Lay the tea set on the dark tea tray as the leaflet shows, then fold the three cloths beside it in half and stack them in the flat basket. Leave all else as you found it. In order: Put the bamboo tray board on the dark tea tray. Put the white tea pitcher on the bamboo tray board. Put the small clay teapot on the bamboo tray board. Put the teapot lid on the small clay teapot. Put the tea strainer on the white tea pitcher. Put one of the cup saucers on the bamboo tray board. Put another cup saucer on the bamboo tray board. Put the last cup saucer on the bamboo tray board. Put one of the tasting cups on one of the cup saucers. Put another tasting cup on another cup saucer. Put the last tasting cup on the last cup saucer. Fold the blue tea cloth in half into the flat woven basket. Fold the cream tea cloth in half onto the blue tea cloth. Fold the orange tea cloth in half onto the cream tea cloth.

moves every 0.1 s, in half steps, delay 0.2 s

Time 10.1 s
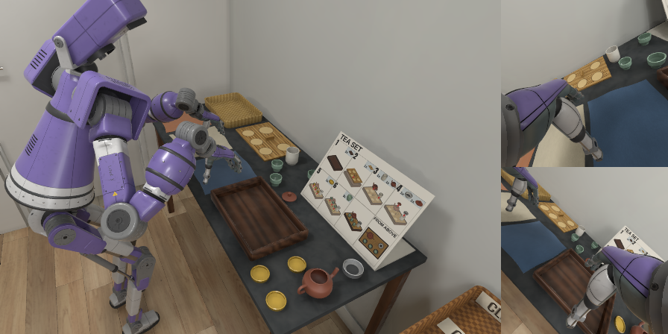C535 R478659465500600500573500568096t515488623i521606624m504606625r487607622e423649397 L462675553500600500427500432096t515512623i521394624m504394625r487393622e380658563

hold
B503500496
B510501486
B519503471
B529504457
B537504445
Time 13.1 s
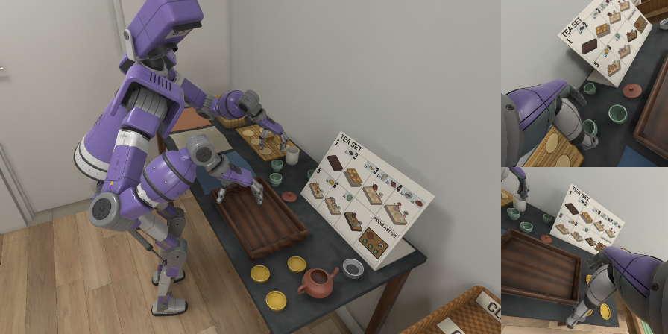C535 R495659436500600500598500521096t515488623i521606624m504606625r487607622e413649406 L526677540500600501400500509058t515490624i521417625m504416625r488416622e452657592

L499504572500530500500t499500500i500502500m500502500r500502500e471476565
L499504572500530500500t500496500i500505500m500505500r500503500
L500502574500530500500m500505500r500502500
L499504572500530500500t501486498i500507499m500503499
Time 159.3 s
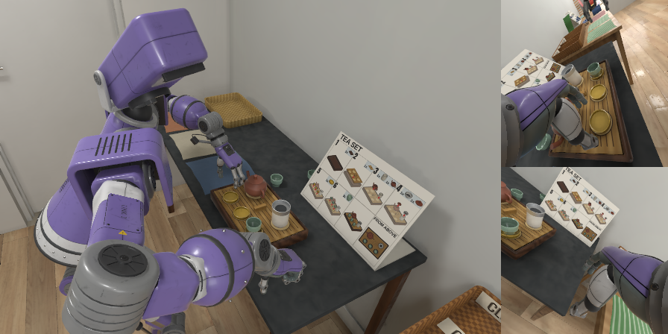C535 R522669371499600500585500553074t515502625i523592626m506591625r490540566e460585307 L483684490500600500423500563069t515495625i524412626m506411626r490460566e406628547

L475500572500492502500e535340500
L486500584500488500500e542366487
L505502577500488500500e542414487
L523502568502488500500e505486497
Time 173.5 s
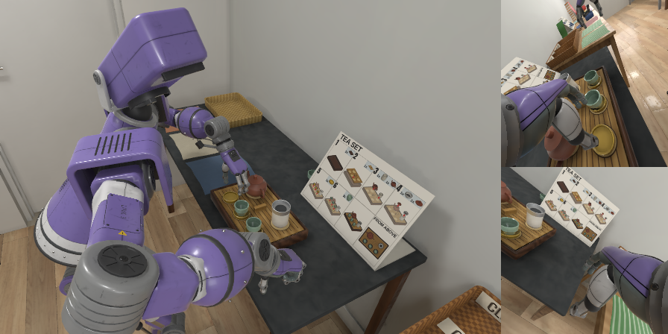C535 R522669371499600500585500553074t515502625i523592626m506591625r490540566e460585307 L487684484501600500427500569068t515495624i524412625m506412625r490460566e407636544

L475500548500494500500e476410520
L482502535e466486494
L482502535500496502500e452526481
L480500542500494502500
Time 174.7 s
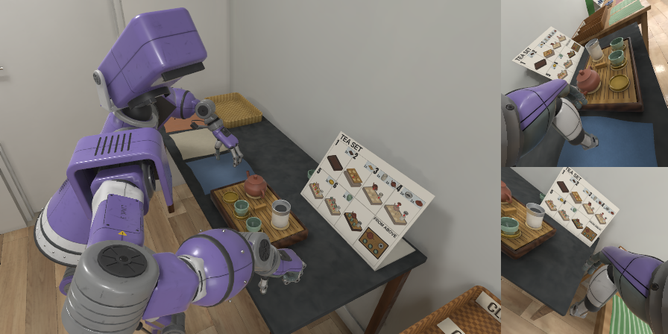C535 R522669371499600500585500553074t515502625i523592626m506591625r490540566e460585307 L484684523500600499409500542068t515495624i524412625m506412625r490460566e392623545

L544500518500484500500
L545500522500482498500e535502508
L554500526501478498500e529560491
L559502522500476500500
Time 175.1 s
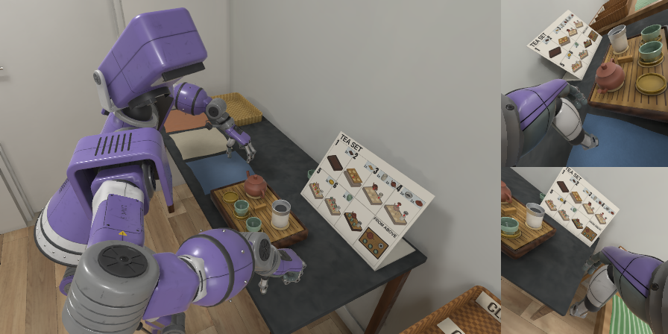C535 R522669371499600500585500553074t515502625i523592626m506591625r490540566e460585307 L493684528499600500404500530068t515495624i524412625m506412625r490460566e401616550

L568502526502474500500
L576504531502472500500
L583502529501472498500
L586504522501472498500
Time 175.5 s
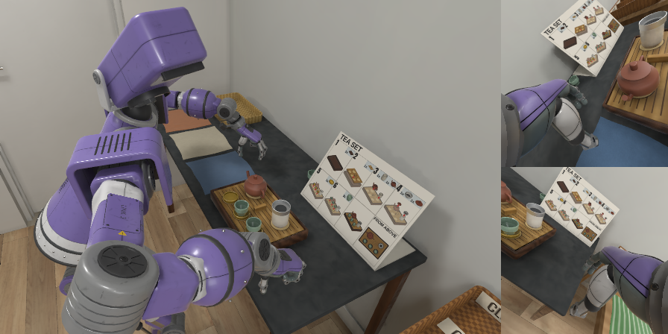C535 R522669371499600500585500553074t515502625i523592626m506591625r490540566e460585307 L508685534500600500400500509068t515495624i524412625m506412625r490460566e413635545

L585506512502476500500
L589506502502480500500
L590508496501482498500
L588510490501484498500
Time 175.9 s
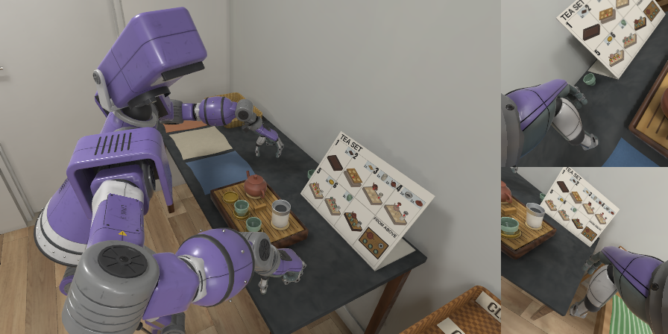C535 R522669371499600500585500553074t515502625i523592626m506591625r490540566e460585307 L525686538500600500400500492068t515495624i524412625m506412625r490460566e427643540

L585510487502486500500
L587510485502486500500
L587512485501486498500
L587512486500488498500
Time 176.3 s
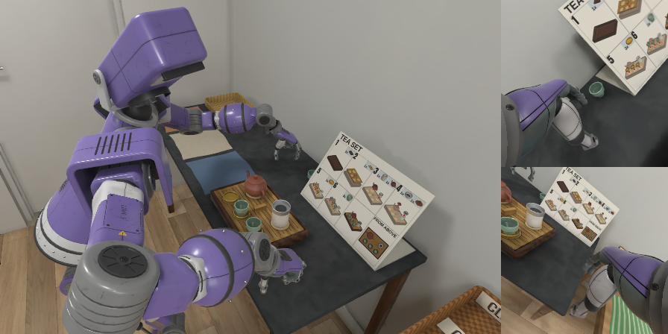C535 R522669371499600500585501553074t515502625i523592626m506591625r490540566e460585307 L544688535500600500402500480068t515495624i524412625m506412625r490460566e446648531

L585514487500488498500
L583514487501488498500
L561524489502490500500
L535534493502494500500
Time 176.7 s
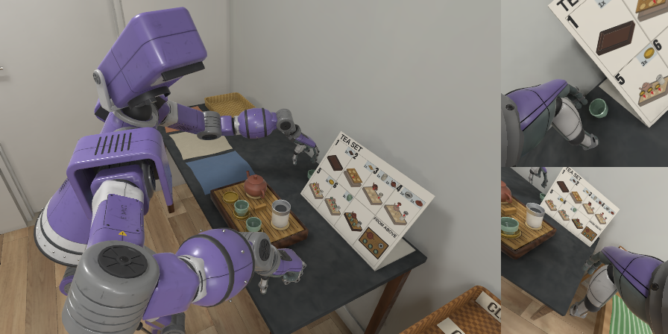C535 R522669371499600500585501553074t515502625i523592626m506591625r490540566e460585307 L565690531500600499405500470068t515495624i524412625m506412625r490460566e470642516

L514538499
L502532501
L499520502
hold
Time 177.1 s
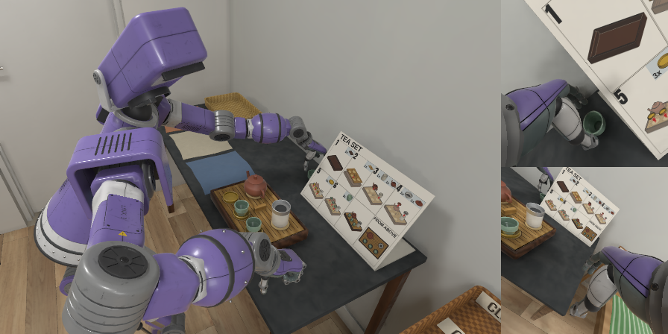C535 R522669371499600500585500553074t515502625i523592626m506591625r490540566e460585307 L572695530500600500406500467068t515495624i524412625m506412625r490460566e476639510

hold
hold
L500508502
L502514501500498500500
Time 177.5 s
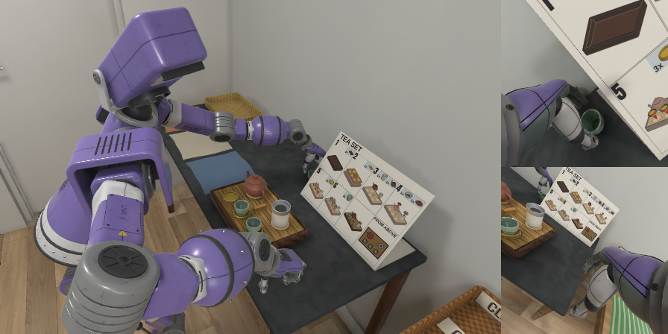C535 R522669371499600500585500553074t515502625i523592626m506591625r490540566e460585307 L572698530500600500406500466068t515495624i524412625m506412625r490460566e477639509

L502516500
L502518500
L500518500
L502516500
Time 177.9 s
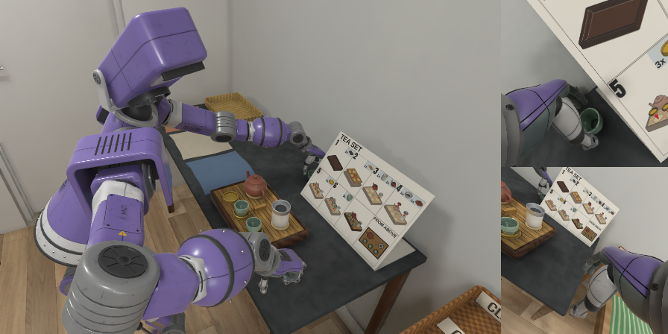C535 R522669371499600500585500553074t515502625i523592626m506591625r490540566e460585307 L573701530500600500406500466068t515495624i524412625m506412625r490460566e478638507

L502512500
L502508500
hold
hold
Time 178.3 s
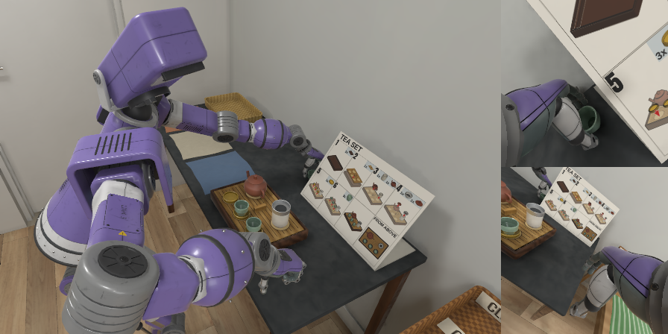C535 R522669371499600500585500553074t515502625i523592626m506591625r490540566e460585307 L573704530500600500406500466068t515495624i524412625m506412625r490460566e480637505

hold
Lt500495500i499505500m500505500
hold
Li500505500m500505500
Lt500496500i500505500m500505500
Lt499496500i500505500m500505500
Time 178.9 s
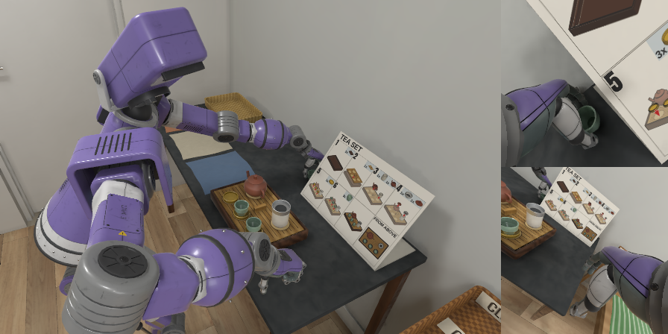C535 R522669371499600500585500553074t515502625i523592626m506591625r490540566e460585307 L573704530500600500406500466060t516491624i523416625m506416625r490460566e480637505

Lt499496500i500505500m500505500
Lt500496500i500505500m500505500
Lt500496500i500505500m500505500
Lt500496500i500505500m500505500
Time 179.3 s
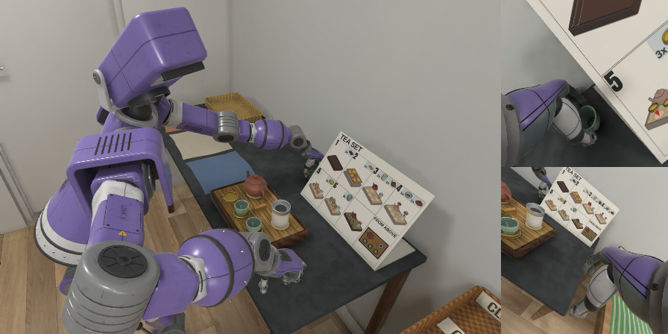C535 R522669371499600500585500553074t515502625i523592626m506591625r490540566e460585307 L573704530500600500406500466050t515487624i524422625m506422625r490460566e480637505

Lt500499500i500501500m500501500
Lt501494499i500502499m500502499r500500499
Lt501489498i499503499m500504498r500500497
Lt501487498i499505499m500505498
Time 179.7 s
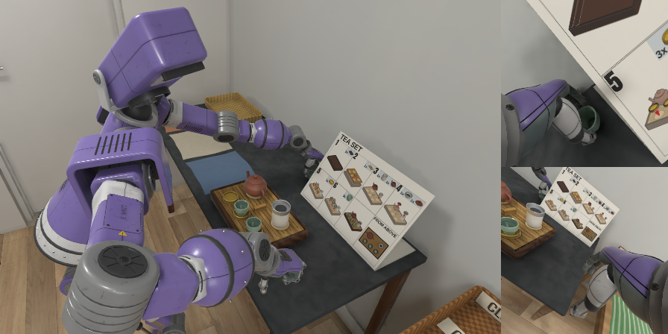C535 R522669371499600500585500553074t515502625i523592626m506591625r490540566e460585307 L573704530500600500406500466047t515486625i524425626m506424626r490460566e480637505

Li499506500m500506499r500500497
Lr500500497
Lt500489499
Lr500500497
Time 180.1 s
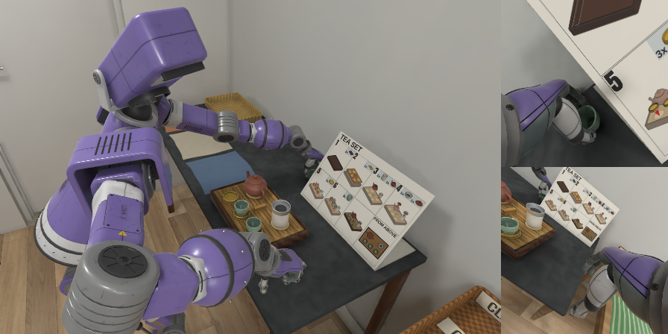C535 R522669371499600500585500553074t515502625i523592626m506591625r490540566e460585307 L573704530500600500406500466045t515484624i523424626m506424625r490460562e480637505

L500494500
L498486500i500506499r500499497
L496474501498502500500
L496460501498504500500
